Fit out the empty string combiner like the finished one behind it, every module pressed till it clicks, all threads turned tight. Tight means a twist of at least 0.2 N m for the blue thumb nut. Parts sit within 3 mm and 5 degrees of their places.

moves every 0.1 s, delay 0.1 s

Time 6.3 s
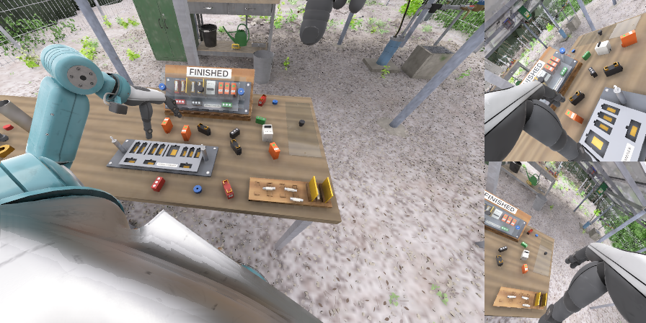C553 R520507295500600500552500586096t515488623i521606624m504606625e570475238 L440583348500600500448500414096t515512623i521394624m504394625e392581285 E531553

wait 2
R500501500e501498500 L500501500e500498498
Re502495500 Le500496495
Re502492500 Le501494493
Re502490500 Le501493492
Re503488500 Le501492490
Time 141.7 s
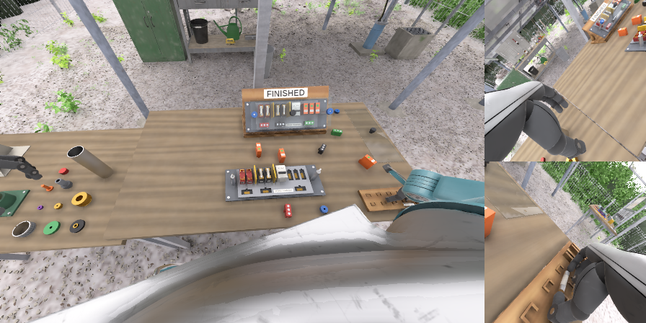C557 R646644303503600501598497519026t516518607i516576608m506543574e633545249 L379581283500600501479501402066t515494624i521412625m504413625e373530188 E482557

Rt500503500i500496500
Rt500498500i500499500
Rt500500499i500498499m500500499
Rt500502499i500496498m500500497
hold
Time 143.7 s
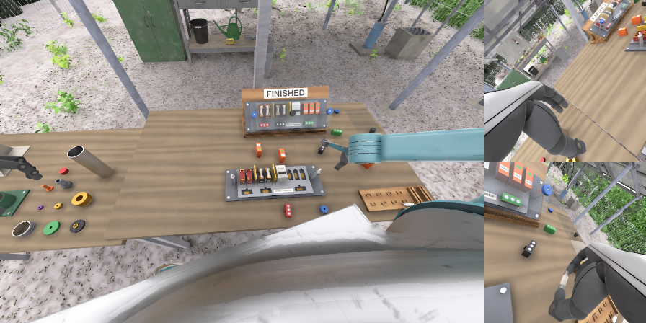C557 R590626333503600502572497569020t517522607i517571607m506544563e627541282 L379581283500600501479501402066t515494624i521412625m504413625e373530188 E482557

R439499527500483500500
R437500520500483500500e466504544
R436500512501482501500e464504539
R435500502500482501500e464505534
R435499493500483501500e461507531
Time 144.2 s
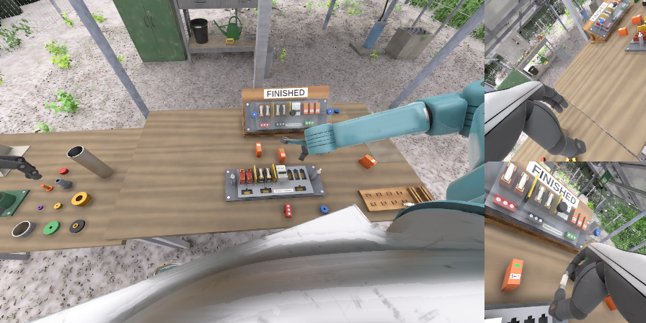C557 R557626343502600503546496589020t517522607i517571607m506544563e610544306 L379581283500600501479501402066t515494624i521412625m504413625e373530188 E482557

R437500484500483500500e459508528
R439500477500482500500e457511523
R440502472500482500500e455510521
R441504470500483501500e452514517
R447509472500485501500e454514513
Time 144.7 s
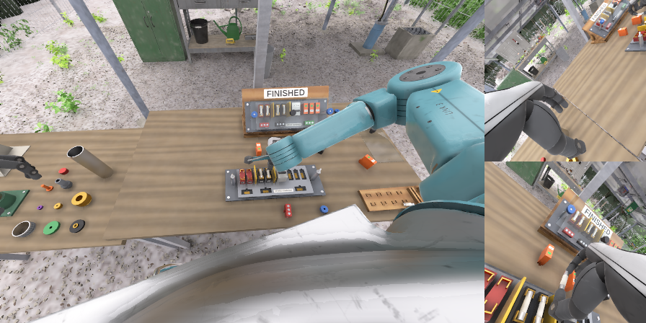C557 R524626332501600504515496599020t517522607i517571607m506544563e587548320 L379581283500600501479501402066t515494624i521412625m504413625e373530188 E482557

R457514477500487500500
R472516485500491500500
R487515493
R497511498
hold
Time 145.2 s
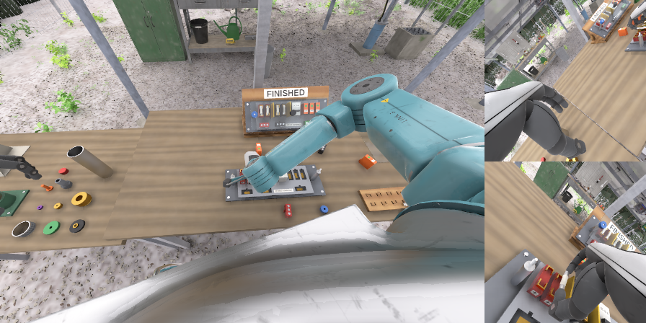C557 R508633324500600504499496600020t517522607i517571607m506544563e570556323 L379581283500600501479501402066t515494624i521412625m504413625e373530188 E482557

R501502500500499500500
hold
hold
R500500501499500500500
R500500500498498500500
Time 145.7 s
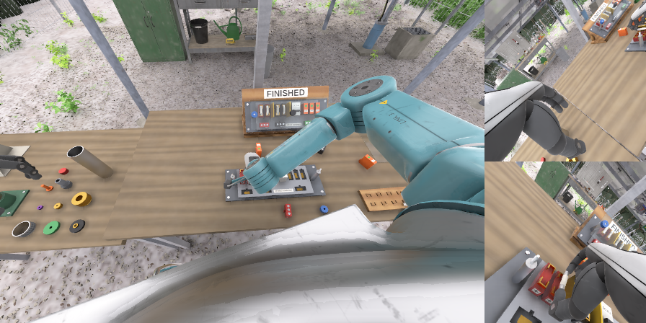C557 R508634324500600504498496600020t517522607i517571607m506544563e570557323 L379581283500600501479501402066t515494624i521412625m504413625e373530188 E482557

R501501500
R501504500499499501500
R500506500
R500506500
R500506500
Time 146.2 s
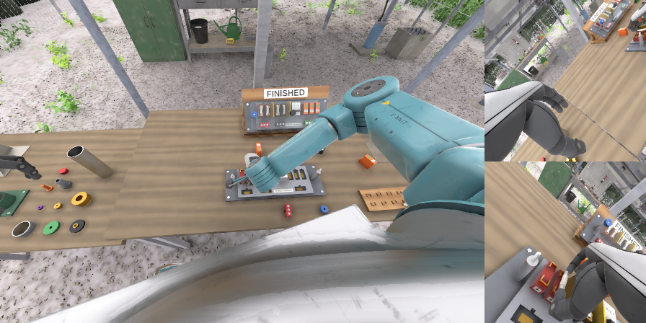C557 R508636324499600502496498600020t517522607i517571607m506544563e571557323 L379581283500600501479501402066t515494624i521412625m504413625e373530188 E482557

R500505500
R500500500
hold
hold
hold
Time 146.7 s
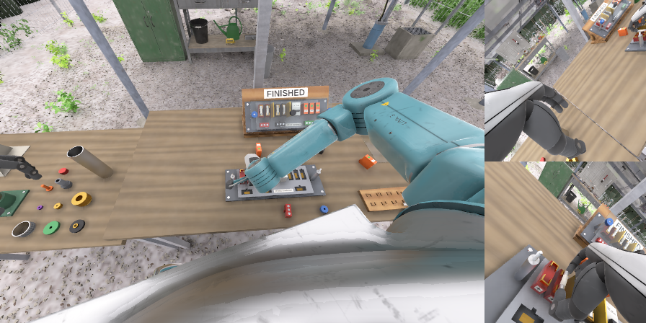C557 R508636324499600502496498600020t517522606i517571607m506544563e571558322 L379581283500600501479501402066t515494624i521412625m504413625e373530188 E482557

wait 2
Rt500502499i501496499
R500501500t500501500i500499500
Rt500499500i500501500
Rt500498500i500501500
Rt500497500i500502500
Rt499497500i499503500
R500498500t498497500i499504500
R500496500t498497501
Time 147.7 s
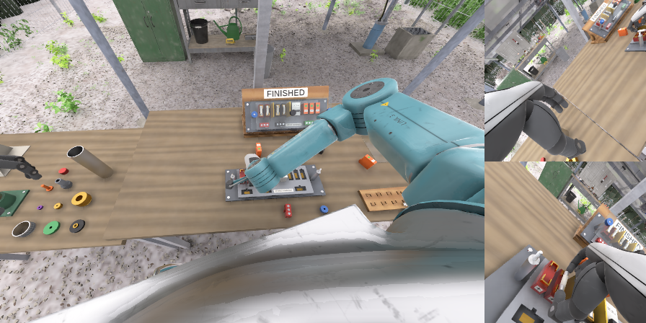C557 R508636324499600502496498600024t517520606i517573607m506544563e571558322 L379581283500600501479501402066t515494624i521412625m504413625e373530188 E482557

R500493501t500498500m500499503
R500493500t501500500m500500506
R500495500m500499507
Rm500500506
Rm500500505
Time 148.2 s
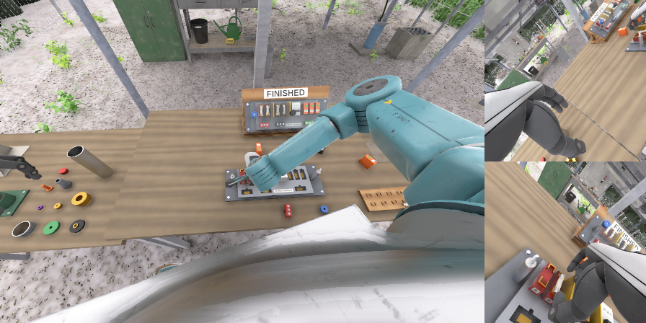C557 R508634324499600502496498600027t516518606i516576607m506543569e572557323 L379581283500600501479501402066t515494624i521412625m504413625e373530188 E482557

hold
hold
Rt501498504i499503506
Rt501491512i498512514
Rt503481516i499523515
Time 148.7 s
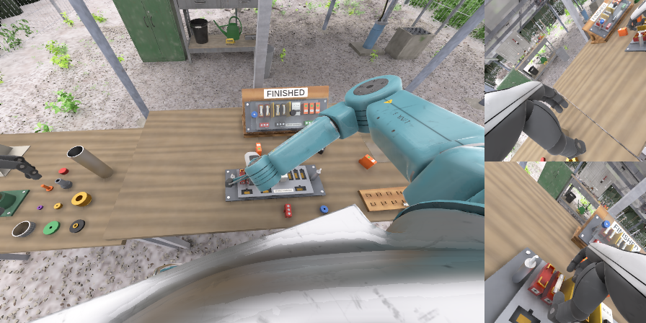C557 R508634324499600502496498600029t517516609i515579612m506543574e572556323 L379581283500600501479501402066t515494624i521412625m504413625e373530188 E482557

Rt501475512i501524509
Rt498480504
Rt497490500
Rt498496499i500501500
hold
hold
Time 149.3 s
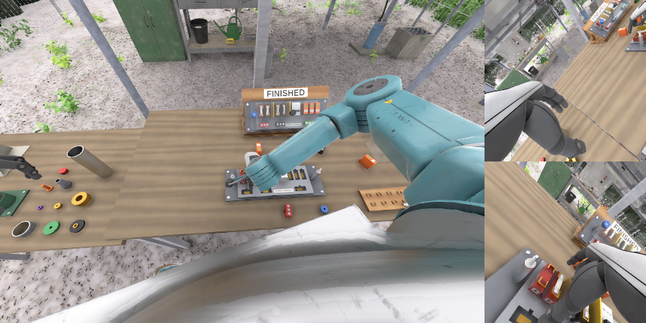C557 R508634324499600502496498600071t516488623i516606624m506543574e572556323 L379581283500600501479501402066t515494624i521412625m504413625e373530188 E482557

R501488503t500502501i500497501
R503476509500499499500t500508502i500492502
R508471525t500512501i500489501e518473502
R513474541499498500500t500513501i500487501e526469499
R517484553499498500500i500491500e528475496
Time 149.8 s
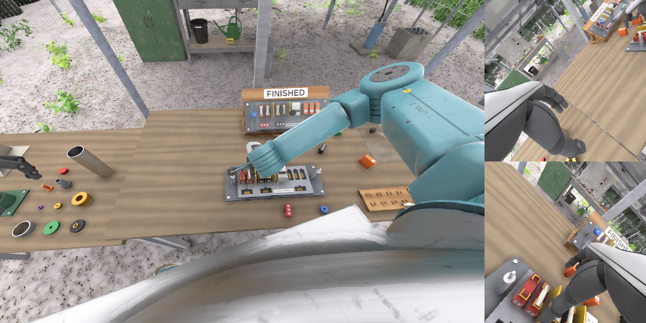C557 R511625331500600502495498600058t516496625i516595626m506543574e576550323 L379581283500600501479501402066t515494624i521412625m504413625e373530188 E482557

R518496556499498500500e521485495
R516507548t499503498
R512513537500499500500t500509500i501485499m500500499
R507516521t500499500i500499500m500500501
R503515510t500499500i499503500m500500501
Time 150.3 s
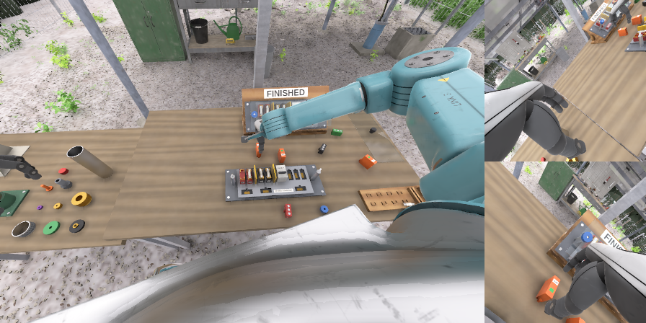C557 R518625355500600500492500600038t515509625i516581625m506543573e585543321 L379581283500600501479501402066t515494624i521412625m504413625e373530188 E482557

R501509503
hold
hold
R500507499500499500500i500499500
R500514499t500506500i500493500
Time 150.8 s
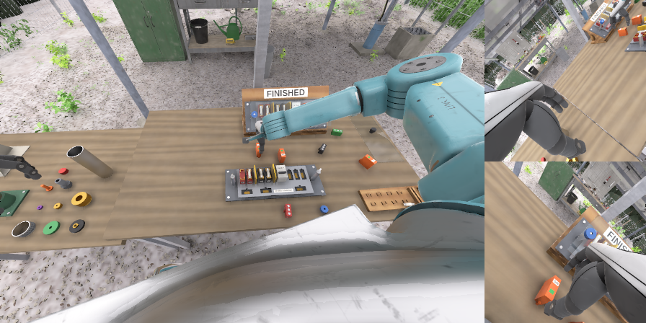C557 R519629356500600500492500600044t515506625i515587626m506543575e585546321 L379581283500600501479501402066t515494624i521412625m504413625e373530188 E482557

R500516499t500510500i500489500
R500515500i500489500
R500511500t500509500i500488500
R500506500t500508500i500494500
R500502500t500505500i500498500
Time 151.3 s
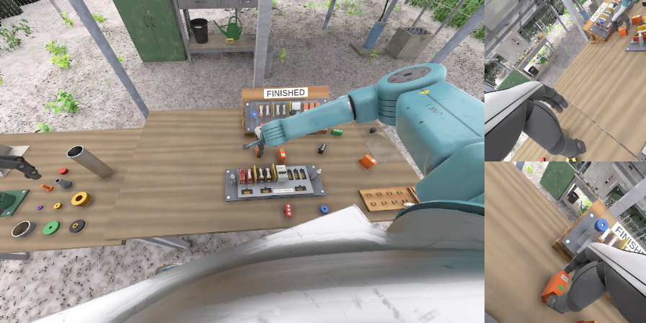C557 R519636356500600500491500600027t515516625i515574626m506543574e583550321 L379581283500600501479501402066t515494624i521412625m504413625e373530188 E482557

Rt501510498i502486497m500500498
Rt502523494i504473492m500500497
R500501500t503533489i505464486m500500497
Rt503533490i504466487m500500497
Rt503535489i503465486m500500497
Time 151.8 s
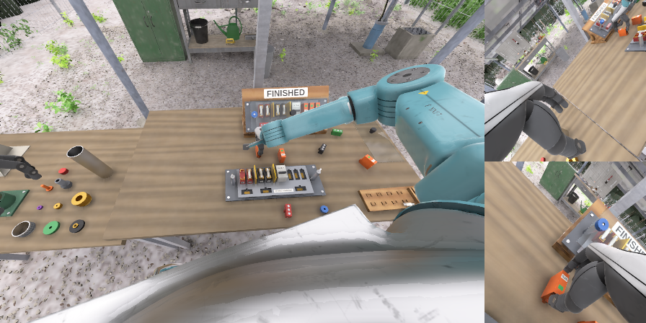C557 R519636356500600500491500600024t515518624i518571626m506543571e583550321 L379581283500600501479501402066t515494624i521412625m504413625e373530188 E482557

Rt505535489m500500497
R499501499t508534489i497464485m500500497
hold
Rt509535489i501464486m500500497
R501501500
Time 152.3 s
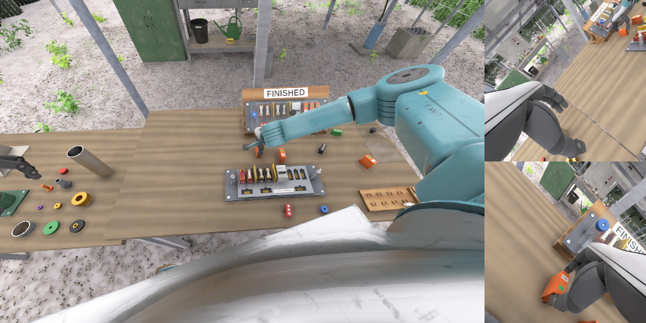C557 R519636356500600500491500600024t515518624i515571625m506544567e583550321 L379581283500600501479501402066t515494624i521412625m504413625e373530188 E482557

Ri506466487m500500497
R500498500e499495501
R500492500500498500500
R500479500501492500500t501536489m500501499
R502464498500484500500
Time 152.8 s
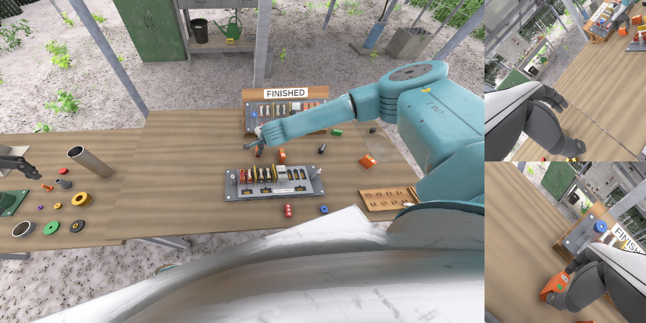C557 R519634356500600500489500599024t519518624i514571625m506544564e583549321 L379581283500600501479501402066t515494624i521412625m504413625e373530188 E482557

R506455495500473500500
R511454489500462500500e541462481
R514462486499458500500t499536489i506466487e536464479
R513474486499461500500e526469482
R512483487499464500500
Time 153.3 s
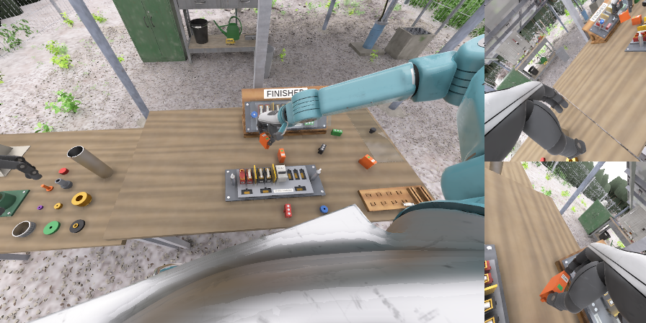C557 R523613351501600500436500576025t518518624i515571625m506545563e600533314 L379581283500600501479501402066t515494624i521412625m504413625e373530188 E482557

R511489489499469500500
R510492492500474500500e505483493
R509495493500477500500t505535489i503465486e509500493
R509497492500477500500e513514492
R510498490500472500500e514524491 Le500498500
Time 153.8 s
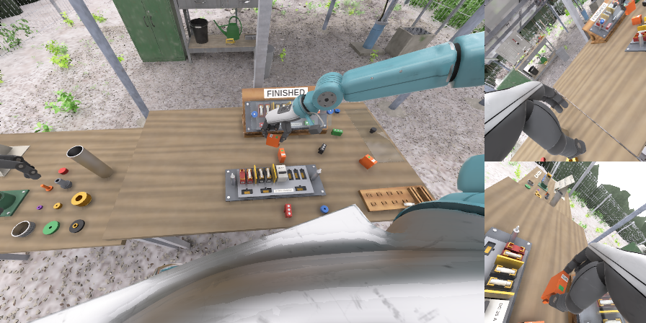C557 R529608346500600500406500535025t515518624i514571625m506545563e606524309 L379580283500600501479501402066t515494624i521412625m504413625e373530188 E482557

R512498487500466500500e512528492
R514498486499461500500e505522497
R516499484500457500500e496513504
R516501483500454500500e491506508
R516504483500453500500e488504511
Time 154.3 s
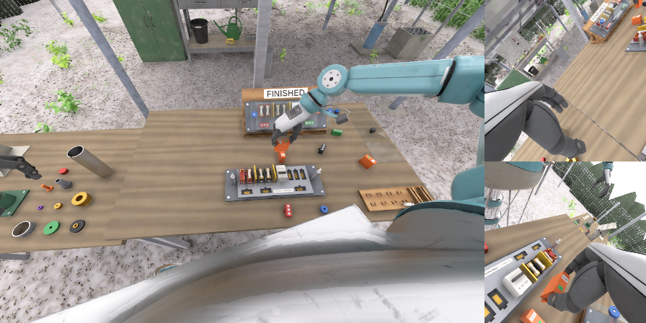C557 R536608339500600500405500469025t517518624i514571625m506545563e610535306 L379581283500600501479501402066t515494624i521412625m504413625e373530188 E482557

R517508483500453500500e484504514
R517511483500453499500e484504513
R517516483500453499500t501535489e481505514
R517526484500453499500e478508515
R515533487500456499500e478511514
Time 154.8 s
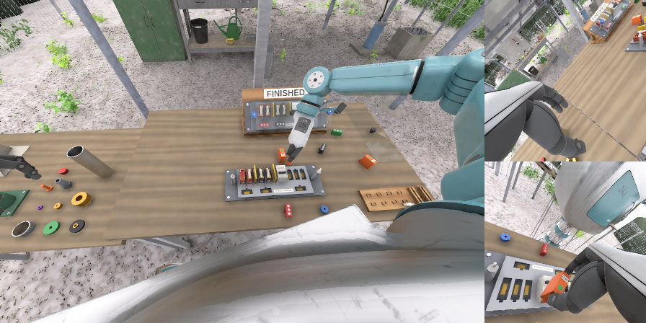C557 R545613330499600500460500408025t516518624i514571625m506545563e603537313 L379581283500600501479501402066t515494624i521412625m504413625e373530188 E482557

R510538490500465499500e478514513
R505535494500476499500
R502525498501487500500
R501514500501495500500
R500506500
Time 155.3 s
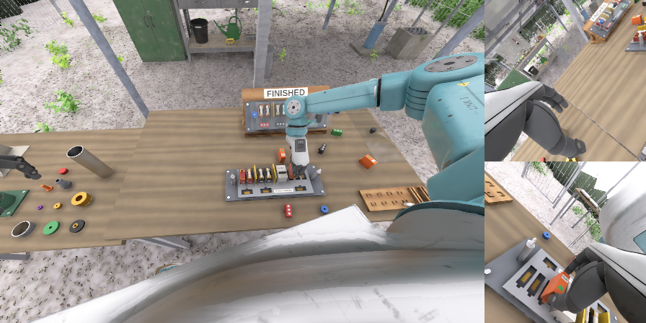C557 R549629326500600500507500400025t516518624i514571625m506545563e593544318 L379581283500600501479501402066t515494624i521412625m504413625e373530188 E482557

hold
R500500500
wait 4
R500499501
hold
hold
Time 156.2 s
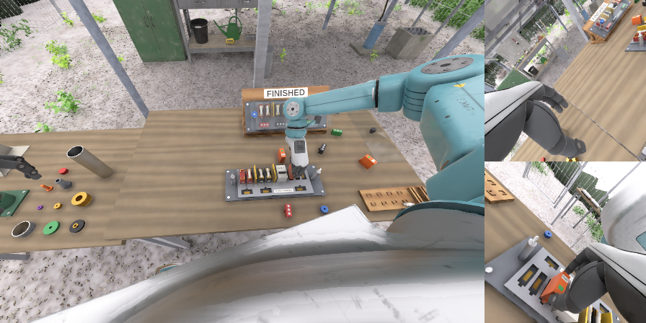C557 R549630326500600500507500400025t516518624i514571625m506545563e592544318 L379581283500600501479501402066t515494624i521412625m504413625e373529188 E482557

Rt500535489
hold
R500500499499498500500
R500501499499496501500
R500503499
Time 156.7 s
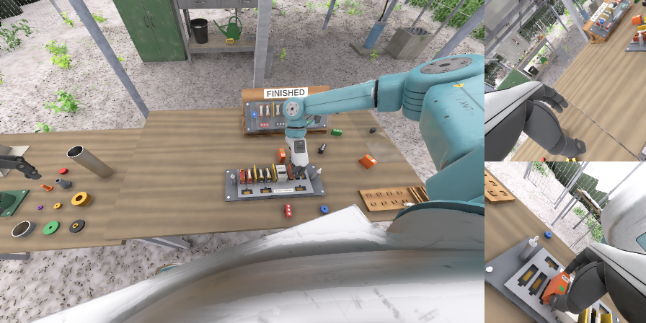C557 R549630326500600500509500400025t513518624i514571625m506545563e592545318 L379581283500600501479501402066t515494624i521412625m504413625e373530188 E482557

R500505499
R500506500
R500506500t504535489
hold
R500503500
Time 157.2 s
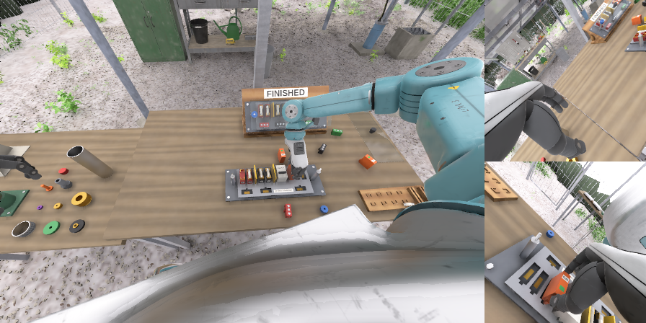C557 R549632326499600500511500401025t513518624i514571625m506545563e591546319 L379581283500600501479501402066t515494624i521412625m504413625e373530188 E482557

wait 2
R500500500
R500498501
R500496501
R500494500
R500495499t505535489
